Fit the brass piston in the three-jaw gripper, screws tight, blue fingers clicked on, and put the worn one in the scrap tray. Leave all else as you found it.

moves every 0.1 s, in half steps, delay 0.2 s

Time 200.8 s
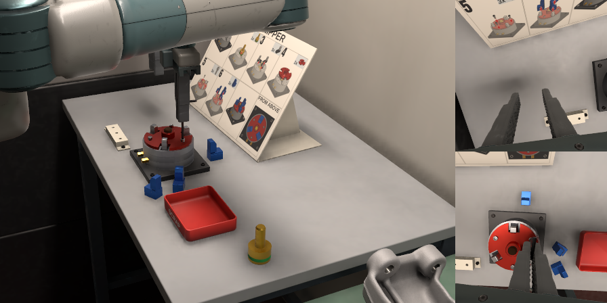C529 R475651566500600500551500414004e517562495 L454649635500600500535500407039e369585628

R500502497500362500500
R499502498500362500500
R499502498502360499500
R500502497502390499500
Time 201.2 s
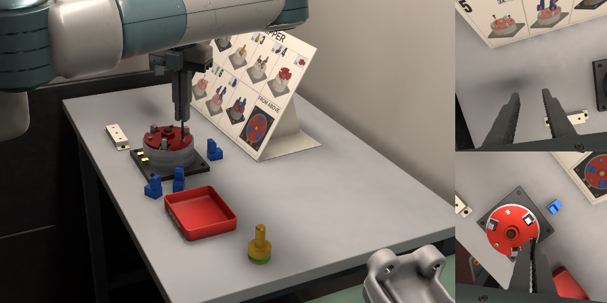C529 R475651566499600500598500481004e517562495 L454649635500600500535500406039e369585628

R500502497502436499500
hold
hold
hold
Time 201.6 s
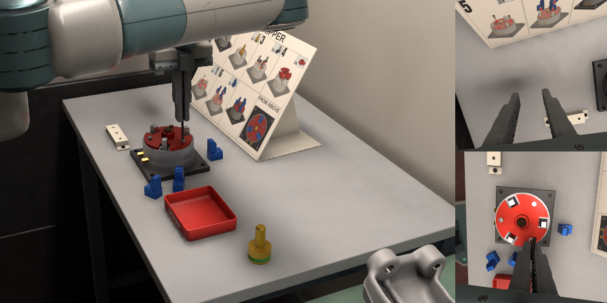C529 R475651566500600500592500538004e517562495 L454649635500600500535500406039e369585628

R500500497
R500496497502508499500
R500490497502524499500
R500490497500562500500
R499492498500600500500
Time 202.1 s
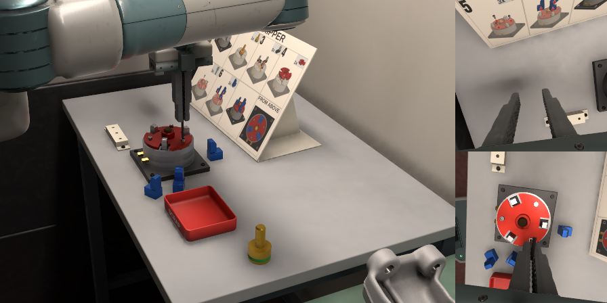C529 R475651566500600500593500537004e517562495 L454649635500600500535500407039e369585628

R499496498500624500500e496498505
R499496498500632500500
R499496496500634500500
R499498496500634500500
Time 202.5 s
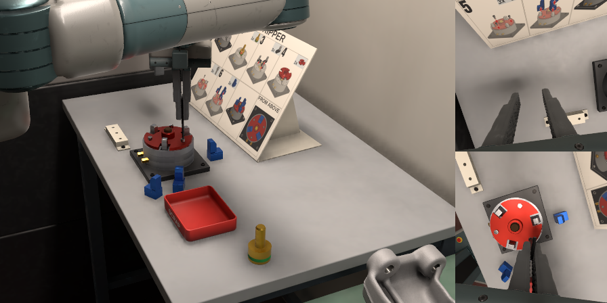C529 R475650566500600500597500478004e517561495 L454649635500600500535500406039e369585628

R499498496500634500500
R500498497500634500500
R500498497500634500500
R499498496500634500500e500500500
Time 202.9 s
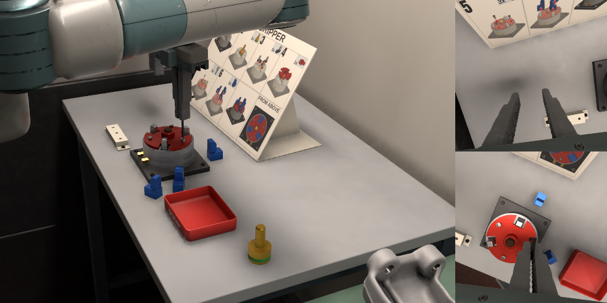C529 R475650566500600500549500413004e517562495 L454649635500600500535500407039e369585628

R499498496500634500500
R499498496500634500500
R499498496500634500500
R499498496500634500500
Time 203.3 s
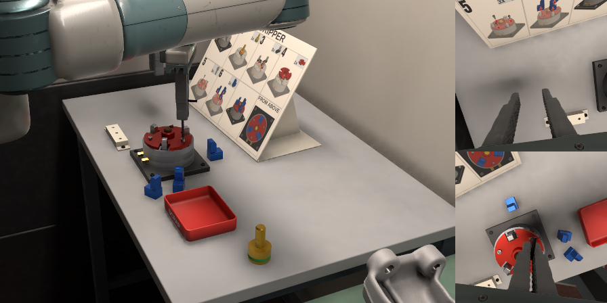C529 R475650566500600499469499405004e517562495 L454649635500600500535500406039e369586628

R498498497502634499500
R498498497502634499500
R498498497500634500500
R500498497500636500500e496500505
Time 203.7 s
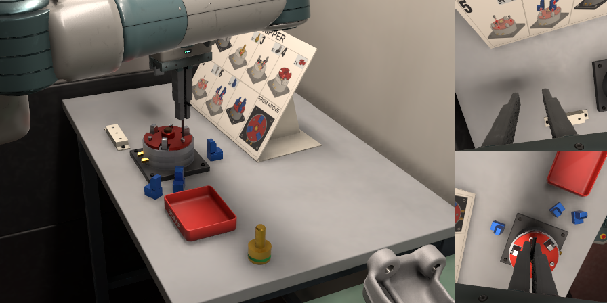C529 R475650566500600500409500458004e518562494 L454649635500600500535500406039e369586628

R500498497500636500500
R500498497500634500500
R498498497500634500500
R499498498500634500500
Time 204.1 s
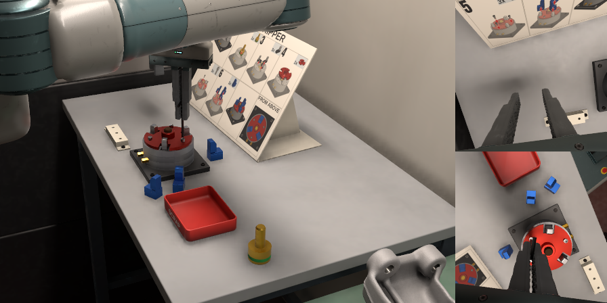C529 R475650566500600500408500539004e518562494 L454649635500600500535500407039e369585628

R499498498499634498500
R499498498499634498500
R499498496500632500500
R499504496500598500500
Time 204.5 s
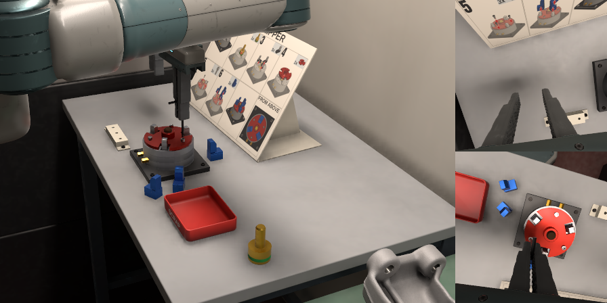C529 R475650566500600500467500594004e517563495 L454649635500600500535500406039e369585628

R499508496500550500500
R500508497500480500500e496502505
R500504497500420500500e496498505
R500502497502382499500
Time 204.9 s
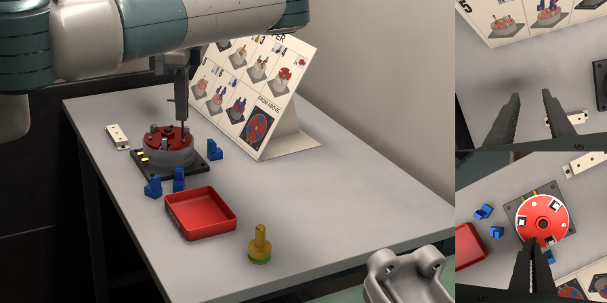C529 R475651566500600500518500598004e517564495 L454649635500600500535500406039e369585628

R500500497502366499500
R500500497502362499500
R500502497500362500500
R500502497501362502500
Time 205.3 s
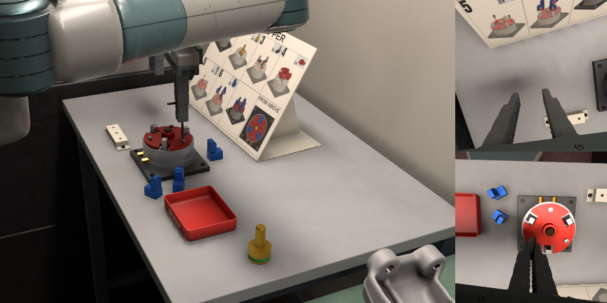C529 R475651566500600500451500587004e517563495 L454649635500600500535500407039e369586628

R500502497501362502500
R500502497501360502500e496498505
R500500497502360499500
R500500497502362499500
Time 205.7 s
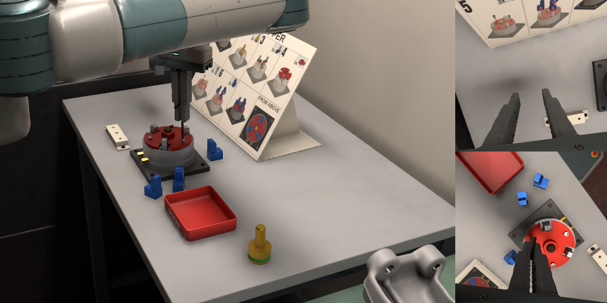C529 R475651566500600500402500521004e517563495 L454649635500600500535500406039e369586628

R500502497500362500500
R502502499500362500500
R500502497500360500500
R500502497500360500500
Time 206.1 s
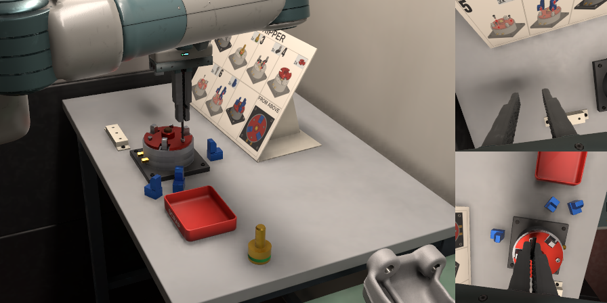C529 R475651566500600500419500441004e517562495 L454649635500600500535500407039e369586628

R500502497500362500500
R500500497500362500500
R500502497500362500500
R500502497500360500500e495498506
